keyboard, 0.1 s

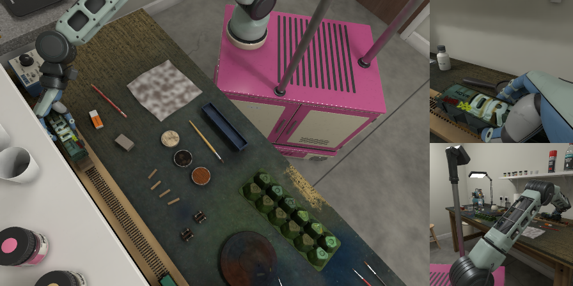R -349 730 355, 36 78 -50, -71 -12 -70, 39, tips 13 12 104, 17 64 105, 3 63 105, -11 62 102, -24 61 92. Camera 803, 9 90 42, 100 -9 0

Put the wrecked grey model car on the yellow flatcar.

> f2 x15
